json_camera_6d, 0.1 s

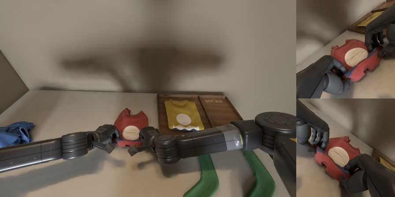R -25 207 585, -24 67 70, -23 -74 63, 3, tips 18 43 121, 21 62 126, 4 60 125, -12 57 122, -27 57 110. L -151 200 589, 17 68 71, -24 73 -64, 4, tips 17 -42 122, 21 -60 125, 4 -60 124, -12 -56 122, -28 -57 109. Base. Head 0 36. Camera 1341, 3 -76 -65
{"right": {"position": [-0.025, 0.207, 0.585], "rotation": [-0.944, 0.007, -0.329, -0.226, -0.740, 0.634], "gripper": 0.003, "thumb": [0.018, 0.043, 0.121], "index": [0.021, 0.062, 0.126], "middle": [0.004, 0.060, 0.125], "ring": [-0.012, 0.057, 0.122], "little": [-0.027, 0.057, 0.110]}, "left": {"position": [-0.151, 0.200, 0.589], "rotation": [0.955, 0.065, -0.288, -0.243, 0.728, -0.641], "gripper": 0.004, "thumb": [0.017, -0.042, 0.122], "index": [0.021, -0.060, 0.125], "middle": [0.004, -0.060, 0.124], "ring": [-0.012, -0.056, 0.122], "little": [-0.028, -0.057, 0.109]}, "base": [0.000, 0.000, 0.000], "head": [-0.002, 0.621]}

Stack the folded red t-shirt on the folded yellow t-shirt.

{"right": {"position": [-0.023, 0.196, 0.582], "rotation": [-0.947, 0.002, -0.322, -0.218, -0.740, 0.636], "gripper": 0.000, "thumb": [0.018, 0.058, 0.115], "index": [0.021, 0.048, 0.120], "middle": [0.004, 0.054, 0.123], "ring": [-0.012, 0.056, 0.121], "little": [-0.027, 0.057, 0.110]}, "left": {"position": [-0.152, 0.189, 0.585], "rotation": [0.960, 0.051, -0.276, -0.225, 0.726, -0.649], "gripper": 0.000, "thumb": [0.018, -0.058, 0.115], "index": [0.020, -0.046, 0.120], "middle": [0.004, -0.054, 0.122], "ring": [-0.012, -0.055, 0.121], "little": [-0.028, -0.057, 0.109]}, "base": [0.000, 0.000, 0.000], "head": [-0.003, 0.621]}
